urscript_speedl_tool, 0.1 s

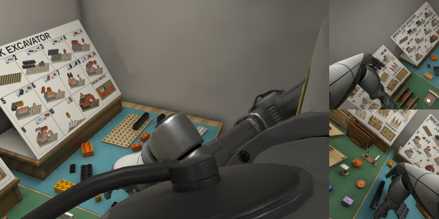R -83 532 495, 0 100 0, -92 0 39, 72, tips 9 -9 133, 16 111 135, 7 47 80, -11 44 71. L -341 211 404, 0 100 0, 77 0 -63, 104, tips 9 10 133, 25 -112 135, 6 -113 135, -11 -113 131. Base. Camera 581, 0 50 87, 100 0 0

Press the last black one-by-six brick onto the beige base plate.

speedl(in_tool([-0.010, 0.004, 0.008, 0.00, 0.00, 0.00]), a=5) # right
rq_move(77) # right
set_thumb([0.000, 0.000, 0.000]) # right
set_index([0.000, 0.000, 0.000]) # right
set_middle([0.000, 0.000, 0.000]) # right
set_ring([0.000, 0.000, 0.000]) # right
speedl(in_tool([0.000, 0.000, 0.000, 0.00, 0.00, 0.00]), a=5) # left
rq_move(0) # left
set_thumb([0.000, 0.000, 0.000]) # left
set_index([0.000, 0.000, 0.000]) # left
set_middle([0.000, 0.000, 0.000]) # left
set_ring([0.000, 0.000, 0.000]) # left
set_base([0.000, 0.000, 0.00])
